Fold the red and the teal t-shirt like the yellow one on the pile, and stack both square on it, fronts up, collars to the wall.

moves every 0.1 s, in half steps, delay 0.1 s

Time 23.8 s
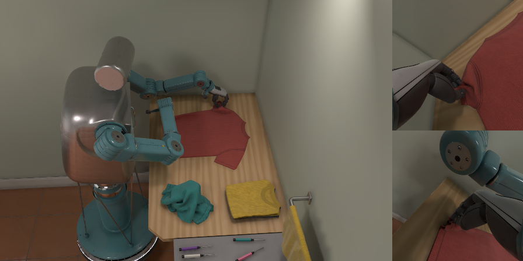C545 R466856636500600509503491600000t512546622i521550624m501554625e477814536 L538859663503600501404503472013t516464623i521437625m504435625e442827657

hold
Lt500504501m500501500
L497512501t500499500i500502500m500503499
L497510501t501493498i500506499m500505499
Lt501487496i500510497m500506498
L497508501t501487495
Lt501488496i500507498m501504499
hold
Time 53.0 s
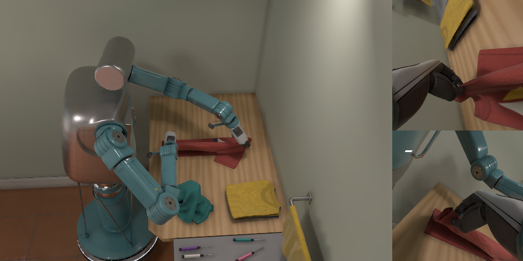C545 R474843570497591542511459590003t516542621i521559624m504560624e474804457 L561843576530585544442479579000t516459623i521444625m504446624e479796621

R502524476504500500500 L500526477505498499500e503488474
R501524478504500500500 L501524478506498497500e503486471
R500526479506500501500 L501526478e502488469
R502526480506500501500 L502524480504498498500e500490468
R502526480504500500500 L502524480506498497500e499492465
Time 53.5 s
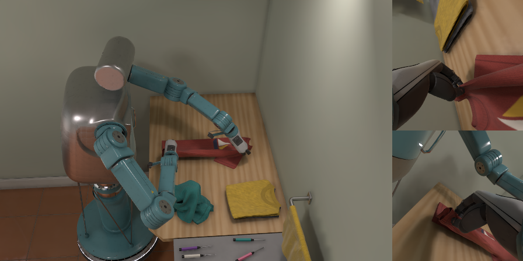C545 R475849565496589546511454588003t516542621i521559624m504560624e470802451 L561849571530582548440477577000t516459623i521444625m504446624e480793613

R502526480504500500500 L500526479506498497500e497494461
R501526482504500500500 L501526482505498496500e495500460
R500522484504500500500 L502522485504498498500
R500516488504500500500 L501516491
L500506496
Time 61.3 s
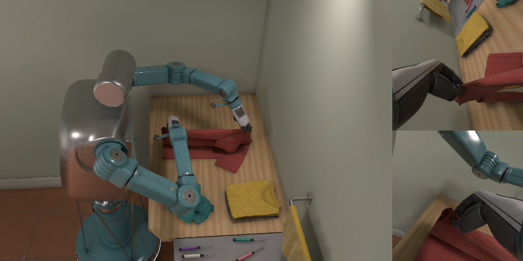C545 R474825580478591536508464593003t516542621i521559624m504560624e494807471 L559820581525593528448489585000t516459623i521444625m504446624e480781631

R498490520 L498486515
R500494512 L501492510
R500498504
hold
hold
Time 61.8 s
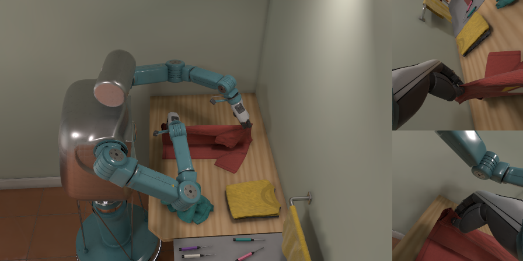C545 R474823583478591537508464593003t516542621i521559624m504560624e494807474 L559818583525593528448489585000t516459623i521444625m504446624e480780632

hold
hold
hold
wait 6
R500500493 L501500491
R502500485498500499500 L502500480
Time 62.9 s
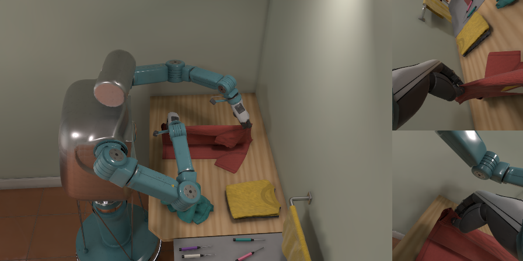C545 R473823583478591537508464593003t516542621i521559624m504560624e494807473 L559818582525593527448489585000t516459623i521444625m504446624e480780632

R501502478 L503500474
R502502476 L503500471
R502504476 L503502471
R501504475 L503502470
R502504473 L504502468
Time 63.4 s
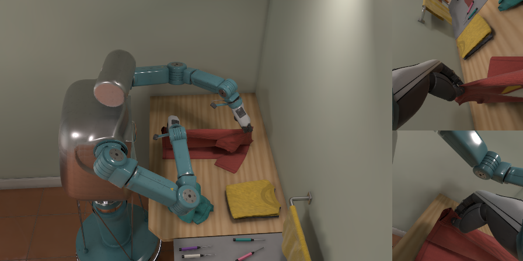C545 R474824577479591536508465593003t516542621i521559624m504560624e494806467 L560818575525593528448489585000t516459623i521444625m504446624e482780626

R502506473 L504504465503500499500
R502508473501502498500 L504506465506498497500
R501510470505504496500 L504510465509496496500
R502514469506504494500 L502514464511496497500
R500516468507504492500 L503520463513496498500
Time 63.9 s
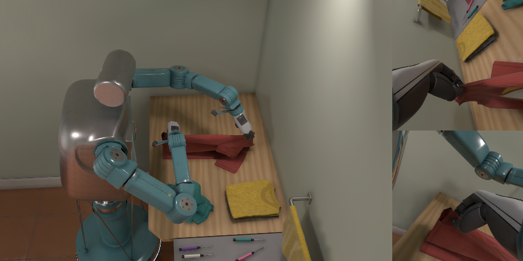C545 R475826569482590539509462592003t516542621i521559624m504560624e490808458 L561820566526591534446484583000t516459623i521444625m504446624e485779618

R499520469507504492500 L505524464513496498500
R499522469507506492500 L503528463514496496500
R501526470507506492500 L503530463514496496500
R501526470508506493500 L502534464514496496500
R500528472508504493500 L502534469511496497500
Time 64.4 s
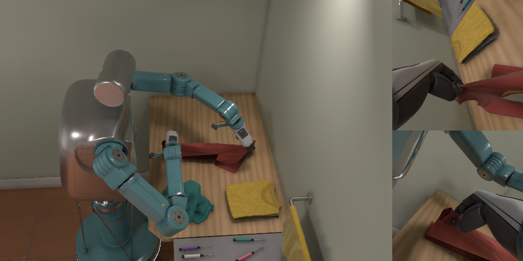C545 R475832561491589546511455589003t516542621i521559624m504560624e482811447 L562827557526585545443476578000t516459623i521444625m504446624e487780605

R500528477507504492500 L503534471511496497500
R500528479506504494500 L502534476511498497500
R499528481505504496500 L501534478
R500528484 L500532479503500499500
R501528487 L501534482
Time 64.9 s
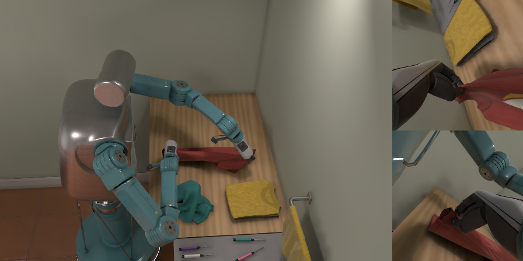C545 R475839556496587550511451586003t516542621i521559624m504560624e474813439 L562836551527581552441471575000t516459623i521444625m504446624e486784595

R501528487 L501534482
R501530487 L502534485
R500530488 L501534487
R500528488 L500534488
R501528491 L499532490
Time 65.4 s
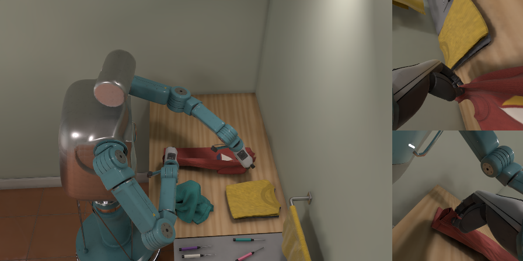C545 R476847553496587550511451586003t516542621i521559624m504560624e472813436 L562845547527581552441471575000t516459623i521444625m504446624e485788589

R500526493 L501532491
R499526495 L501530494
R500524496 L500528493
R500522496 L500526496
R499520497 L500524496
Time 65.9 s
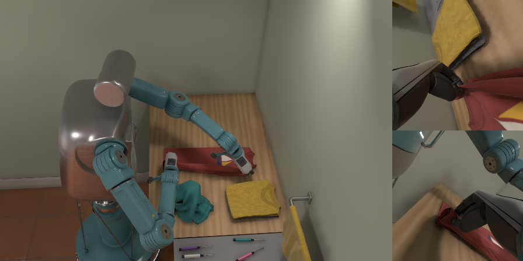C545 R476854551496587550511451586003t516542621i521559624m504560624e471813436 L562853545527581552441471575000t516459623i521444625m504446624e483791583

R499514497 L499516497
hold
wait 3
Rt501506499i500492498 Lt501488496i499509497m500501499
Rt500498501i500498499m499500500 Lt500496499i500503499m500498501
Rt500490503i500504501m500504501 Lt499506501i500497500m500494501
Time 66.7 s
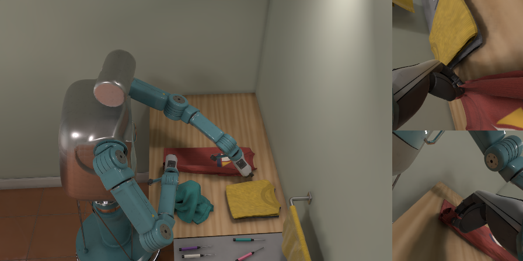C545 R476855551496587550511451586003t516541622i521559625m504560624e470814436 L562855545527581552441471575000t516459623i521444625m504446624e482792582

Rt499487503i500506501m500505501 Lt499509501i500495500m500493501
Rt500487502i500507501m500505501 Lt499510502i500494501
Rt500493501i500504500 Lt500506501i500496501
Rt500498500i500501500 Lt500502500
hold
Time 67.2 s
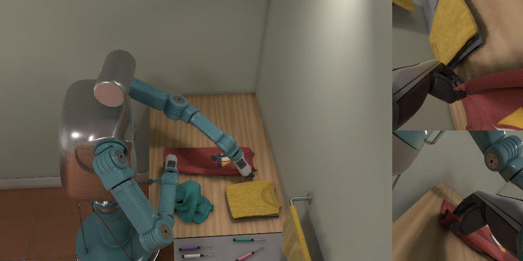C545 R476855551496587550511451586023t515528624i521565625m504566625e470814436 L562855545527581552441471575014t515468624i521438626m504439625e482792582

Rt500498500i500503500m500503500 Lt500504500i500496500m500496501
Lt500504500m500496500
Li500497500
hold
Rt500496500i500503500m500503500 Lt500504500i500496500m500496500
Lt500504500
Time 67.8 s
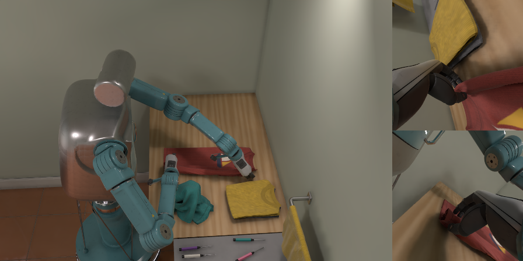C545 R476855551496587550511451586029t515525624i521569625m504569625e470814436 L562855545527581552441471575023t515472624i521434626m504434625e482792582

hold
hold
R501500498t500498500i500502500m500502500 L501500498t500502500i500498500m500498500
R501498494 L501498494
R501496489t500497500i500503500m500503500 L501494489t500503500i500497500m500497500
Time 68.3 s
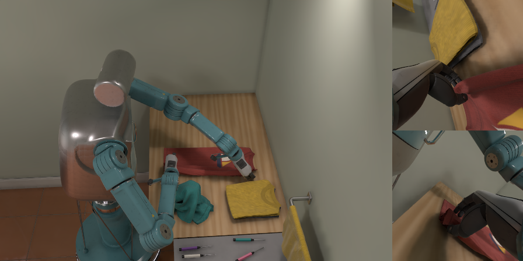C545 R476855551496587550511451586036t515521624i521572625m504572625e470813435 L562855544527581552441471575031t515476624i521430626m504430625e482792581

R501494487t500498500 L501492487
R501492489t500497500i500503500m500503500 L501490489t500504500i500497500m500496500
R501492489 L501488489
R501490489498500499500t500497500i500502500m500502500 L501486494498500499500t500504500i500497500m500496500
R502488492496500500500 L501484498496500500500m500498500
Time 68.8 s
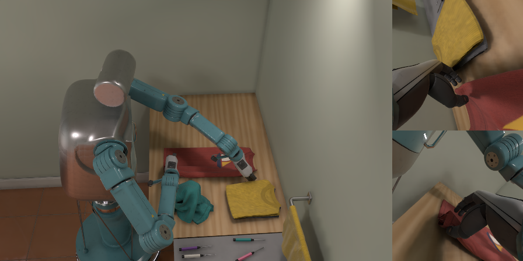C545 R476853547496587549511451587043t515518624i521576625m504576626e470810433 L563852541527581551441472576040t515480624i521426626m504425625e482790578

R506486497494500499500i500501500m500501500 L499478502493500500500t500503500i500497500m500498500e513488533
R512482500491500499500i500501500m500501500 L496470502488500500500e516488548
R517476498488500500500t501499500i500501500m500502500e525478505 L493464505487500499500t501502500i500498500m500498500e515490559
R521472500488500500500i500501500 L492458507485498498500
R527472502489500499500t500498500i500502500 L488456509484498500500t500502500i500498500m500498500
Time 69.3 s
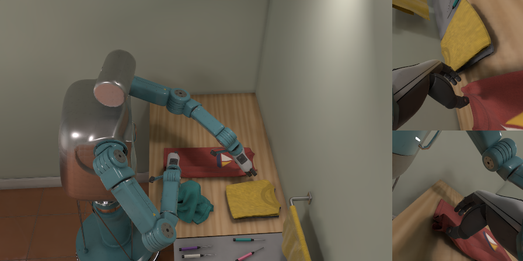C545 R480848547497591542511458590046t515516624i521577625m504578626e475806433 L562844542527586543440480578046t515483624i521423626m504423625e485787591

R530470503488500500500t500499500i500501500 L486460508484500500500t500502500
R535470504487500499500t500498500i500502500m500501500 L485468510484498500500t500502500i500498500m500498500e504490553
R536472502487500499500t500499500i500501500 L484476512486494501500e503490543
R534474501488506500500t500498500m500501500 L483482513486490504500t500502500
R531478499490514501500t500499500i500501500 L479486516488486505500t500501500i500499500m500499500
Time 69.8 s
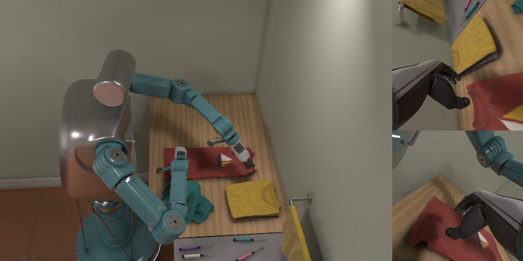C545 R488841547497595532512469594049t515515624i521579625m504579626e483799437 L557836544525591532437490577050t515486624i521421626m504420625e486785604

R529480498489522503500t500499500m500501500 L476488521490484506500t500501500i500499500m500499500
R530482496489528503500i500501500 L472488528490484506500t500501500
R531482495491532504500t500499500i500501500m500502500 L470488531488484505500i500499500m500499500
R531482495491534504500i500501500 L467490537488484505500
R530482492491532504500t500498500i500501500 L465490540487486506500t500501500i500498500m500499500
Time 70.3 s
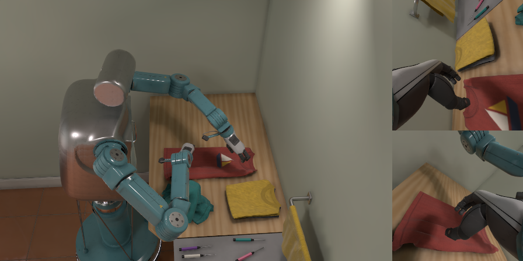C545 R496836545501597523536478590052t515514624i521580625m504581626e484800440 L550833551517595525427495568052t515487624i521420626m504419625e484787616

R530484492491532504500t500499500i500501500 L463492544489486507500
R530484492491532504500t500499500i500501500m500501500 L459492548490484506500t500502500m500499500
R531486490492530502500t500499500i500501500 L458492550490484506500t500501500
R529486489492530502500i500502500 L456492553488486505500t500501500i500499500m500499500e472502565
R530488487491530504500t500499500i500501500 L455494555490486506500t500501500m500499500
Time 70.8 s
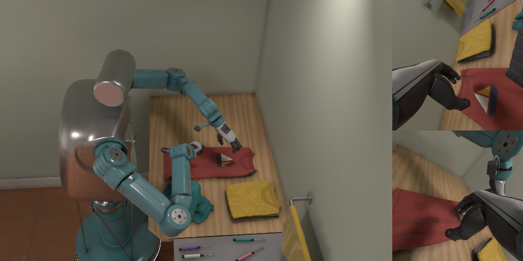C545 R504832543503599515561486578055t515512624i521581625m504582626e487800444 L539831563510598517419498558055t515488624i521418626m504418625e477789632

R529488489491528504500t500499500i500501500m500501500 L454494557490486506500m500499500
R529490489492526502500e516488516 L454496557490488506500m500499500
R528492488494526503500t500499500i500501500 L453496558490488506500t500501500i500499500m500499500
R526492487494526503500 L454498557493488505500
R526492487494524503500t500499500i500501500m500501500 L454498557493488505500t500501500m500499500
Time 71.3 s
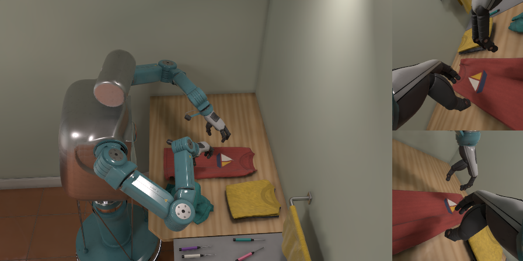C545 R512829539502600508579493561057t515511624i521583625m504583626e491798448 L526830578505599509413500548057t515489624i521417626m504417625e466790648

R526494487492524502500 L455498555493488505500
R523496488492522502500t500499500i500501500 L456498553491488504500t500501500i500499500m500499500
R523496488494520503500 L457500551493490505500
R523496488494520503500t500499500i500501500m500501500 L460500551494492503500
R520498489495518501500 L462500547494492503500
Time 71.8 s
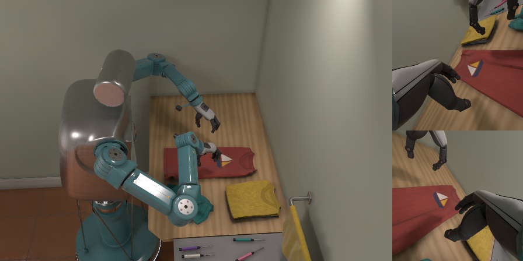C545 R518828536500600501589499545058t515510624i521584625m504583625e493797452 L515829592501600502408500540059t515490624i521416626m504416625e451789661

R516498493497514501500 L472500537496494502500
L486500517497496501500
L496500502
hold
hold
R501508505500502500500t500499500 L506504490502498501500t500501500m500499500
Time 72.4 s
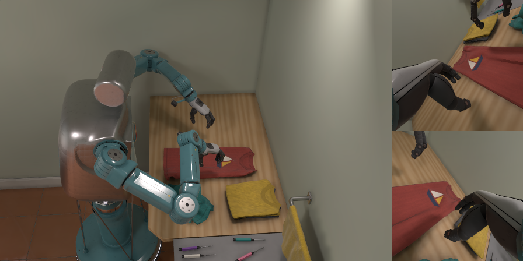C545 R520828535500600500592500539059t515510624i521584625m504584625e494797453 L511829596500600500407501537059t515490624i521416626m504416625e446788665

R502516513500504500500i500501500m501501500 L510510478500496500500i500499500e525504484
R502522517500506500500 L515514469500494500500
R501524519498506499500t500499500 L515516469500492500500t500501500m500499500
R501526519498506499500i500501500m500501500 L514520467500490500500i500499500
R502528520500506500500t500498500i500502500m500502500 L514524467500490500500t500502500m500499500
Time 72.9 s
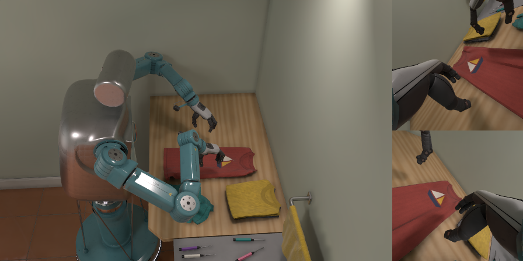C545 R520833538500600499594500535061t515509624i521585625m505585625e494800458 L514832590500600500405500532061t515491624i522415626m504415625e453791659

R503530518501508498500 L516526468500490500500
R503532518501508498500e499512518 L516528468499490497500i500498500m500499500
R503534515501508498500 L514530471499490497500m500499500
R502534513500508500500t500499500i500501500m500501500 L512532475501490498500t500501500m500498500
R501536510500508500500 L510534478500490500500
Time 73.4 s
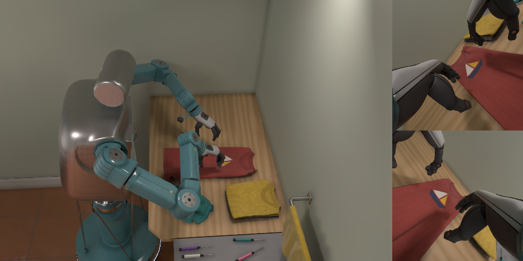C545 R521841543501600500596499529064t515508624i521586625m504587625e494804463 L518840582501600500403501523064t515493624i522413626m504414625e459798652

R501536505501506498500 L508534482500490500500
R502534504501504498500 L507534488500492500500
R502532504 L505534491
R501532503 L506534494
R499530502 L504534493
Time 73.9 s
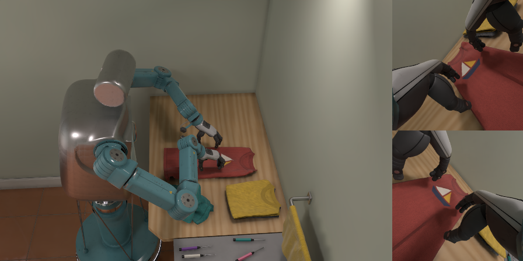C545 R521850544502600500597498525065t515507624i521587625m504587625e492808465 L520849578500600500401500517065t515493624i522413626m504413625e460803647

R502526501 L503532495
R502522501 L501528498
R500514500 L500516500
hold
hold
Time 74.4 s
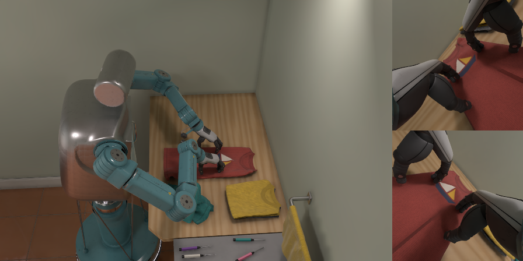C545 R522855544502600500597498525065t515507624i521587625m504587625e490810465 L520855578500600500401500517065t515493624i522413626m504413625e459806646

hold
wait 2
R500502500 L500504500
R500506500 L500508500
R500508500 L500508500
R500508500 L500508500
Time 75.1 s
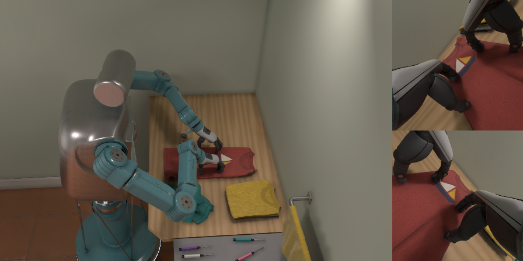C545 R522856544502600500597498525065t515507624i521587625m504587625e490811464 L520856578501600500401501517065t515493624i522413626m504413625e459806646

R500508500 L500508500
R500508500 L500508500
R500508500 L500508500
R500508500 L500508500
Rt501499500 L500508500
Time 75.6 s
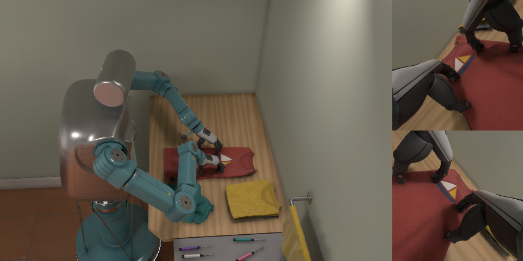C545 R522858544502600500597498525065t514507624i521587625m504587625e490811465 L520858578501600500401501517065t515493624i522413626m504413625e459807645

Rm499500500 L500510500
R500506500 Lt501501500
hold
Li499499500m500500501
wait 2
R501506498t500504500i500497500m500499500 Lt501496500i500501500m500501500
Rt501512500i500492500m500496500 Lt501488500i500507500m500504500
R501508498t501520499i500486500m500493500 Lt501479498i500512499m500506499
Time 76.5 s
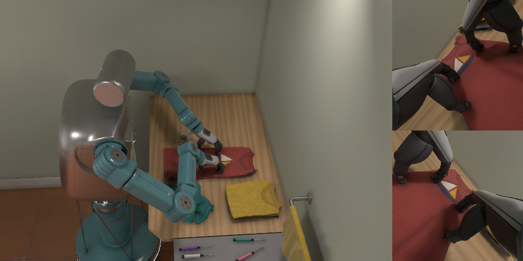C545 R522858544503600500597497525061t515509624i521585625m504587625e489812465 L520858577501600500401501517063t515492624i521414626m504414625e459807645

Rt501520498i500486499m500492500 Lt501479498i500513499m501508499
Rt501515498i500488499m500491500 Lt501483498i500512499m500508499
Rt500507499m500492500 Lt501492499m500507500
Rt500501500i500497500 Lt500499500i500504499
Rt499493501i500503501m500499501 Lt500507501i500499500m500500501
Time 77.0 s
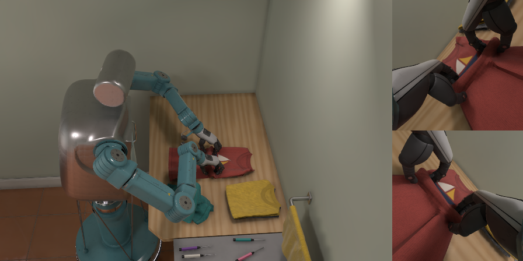C545 R522858544503600500597497525030t516529623i521570624m504576624e489812465 L521858577501600500401501517030t516471622i521427625m504425624e459807645

R498506499t499487501i500509501m500504501 Lt499514502i500493501m500495501
Rt499485501i500510501m500505501 Lt499515502i500492501m500494501
Rt500487501i500510500m500505501 Lt500514501i500492501m500494501
Rt500490501i500508500m501504501 Lt500511501i500494501m500495501
Rt500493500i500506500m501504501 Lt501509500i501495500
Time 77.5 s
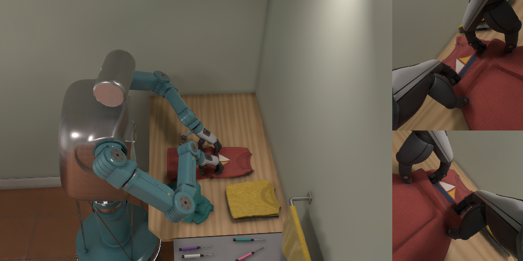C545 R522858544503600500597497525052t515513624i521580625m504580625e489812465 L520858577501600500401501517051t515486624i521420626m504420625e459807645

Rt500495500i500505500 Lt501507500
Rt500505500i500498500m500500501 Lt501495500i500502500m500501500
Rt501515499i500492500m500496500 Lt501485499i500508500m500504500
Rt501522497i500487499m500494499 Lt501476497i499513499m500507499
Rt501523496i500486498m500493499 Lt501477496i499514498m500507499
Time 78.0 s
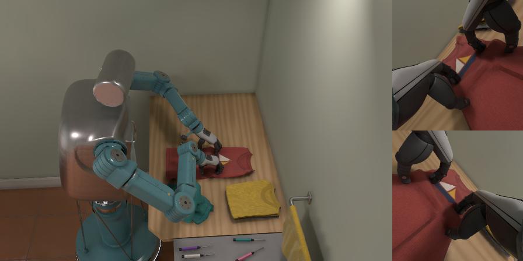C545 R522858544503600500597497525040t516522624i521576625m504578625e489812465 L520858577501600500401501517041t515478624i521424625m504422625e459807645

Rt501517496i500488498m500492499 Lt501482496i500512498m500508499
R498508499t500506499i500494499m500494500 L499508502t500494499i500507499
Rt500499501i500498500 L499508502t500500501i500503500
Rt499492502i500503501m500500501 Lt499508503i500498501m500499501
Rt499486503i500507502m500503502 Lt499514503i500494501m500497501
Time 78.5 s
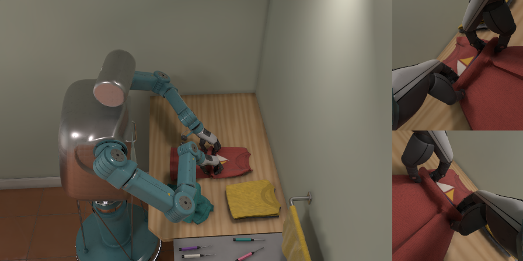C545 R522858545503600500597497525020t516534622i521566624m504571624e489812465 L521859577501600500401501517019t516466622i521433624m504429624e459807645

Rt499486503i500508502 Lt499515502i500493501m500496501
Rt500487502i500508501m500503501 Lt500514501i500493501m500496501
R501510498t500491501i500507501m500503501 L499510502t500512501i500494501
R501510498t500493500i500506500 Lt500510501i500494501m500497501
R501508498t500494501i500506501m499503502
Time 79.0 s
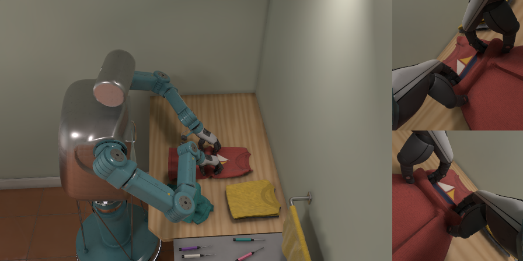C545 R522858545503600500597497525039t515519624i521573625m504573624e489812465 L520858577501600500401501517039t515481624i521427625m504426625e459807645

Rt500503500i500499500m500501501 Lt501500501i500499501m500499501
Rt501512498i500494499m500498500 L501508503t501490499i500505499m500502500
Rt501521496i500488498m500495499 Lt502481497i500511498m500505499
Rt502522495i500487497m500494499 Lt502477495i500514497m500507498
Rt501516496i500489498m500495499 L499508502t502482496i500512498m500507499
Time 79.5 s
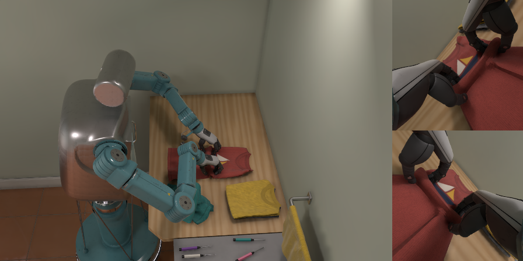C545 R522858545503600500597497525018t516535622i521565624m504569624e489812465 L521858577501600500401501517020t516467622i521434624m504430624e459807645

Ri500492499m500495500 Lt501489497i500509498m500506499
Rt501507498i499493499m500495500 L499508502t500493498i500508498m500505500
R499508497t500505499i499495499 Lt500495499i500506499
Rt500501500i500497499m500498500 Lt499499501i500503500
Rt500499501i500499500m500499501 Lt499502501i500501500m500501501
Rt500498501 L496510502t499502501i500502500
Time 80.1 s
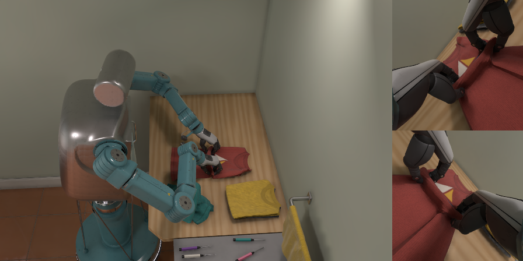C545 R522858545503600500597497525010t516538622i521561624m504564624e489812465 L521859577501600500401501517009t516462622i521439624m504436624e459807645

R499510497t500495502i500501501m500500501 Lt499503501i500501500
Rt499493503i500502502m500499502 Lt500497499i500504499m500502500
Rt500501501i500500501m500501501 L499510502t501490497i499508498m500505499
R499510497t501511497i500495499m500498500 Lt501488496i499509497
R499510497t501515495i500492497m500496499
Rt501516494i500490497m500494499 Lt501489496i500510497m501504499
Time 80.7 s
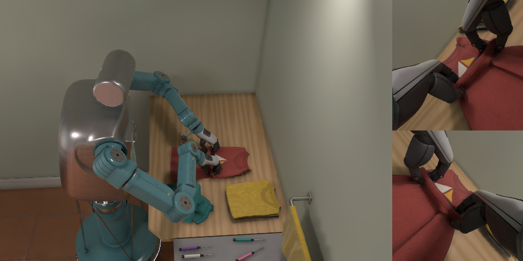C545 R522858545503600501597497525008t516539623i521559624m504563624e489812465 L521859577501600500401501517006t516460622i521440624m504439624e459808645

R499508497i499491497 L498508503
Rt501514495i499490497
Rt502515494m500496499 Lt500488496m500504499
R499508497 Li499510497
Ri500489496
R499510497 Lt500487496i499511497m500505499
Rm500496499 L498510503t501487495
Li499512496
Lt501486494m500505498
Rt501516494 L498510503
Lm500505498
hold
R499508497m500495499
hold
L498508503
Lt501486495
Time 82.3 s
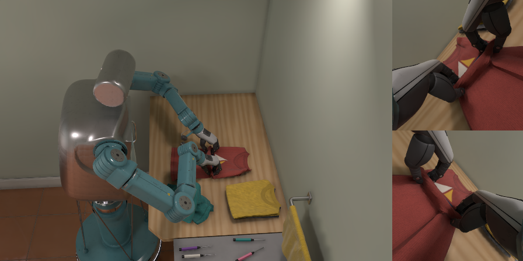C545 R522858545503600501597497525005t516539623i521559624m504560624e489812465 L521858577501600499402501517005t517460623i520441625m504441624e459807645

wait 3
R501502498 L501502503
R504494498 L502494504502498501500
R505486499 L507486504
R508482498499500502500i499489496 L508480502t501485494i500513495m500505498
R510478499 L509476501
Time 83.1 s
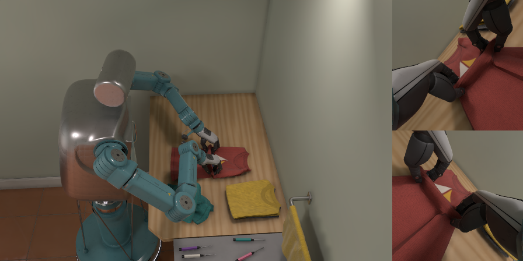C545 R523856544502600500597499525005t516539623i522559624m504560625e490811465 L522856578501600500401501516004t517460623i520441625m504441624e460806645

R512476500 L509476501
R511474501 L512474500
R511474501 L512474500501500498500
R513474501 L513474501501498498500
R516472500 L515472502
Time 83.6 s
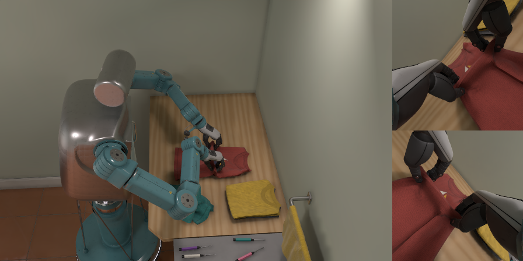C545 R526849544501600500597499525005t516539623i521559624m504560625e492808465 L524849578502600501401502516004t517460623i521441625m504441624e462804645

R519470499 L518470501
R518470501499500497500 L518468501501500498500
R521468500 L518468501500498496500
R522466501499498497500i499488496e513476501 L520468502
R522466501 L522466501
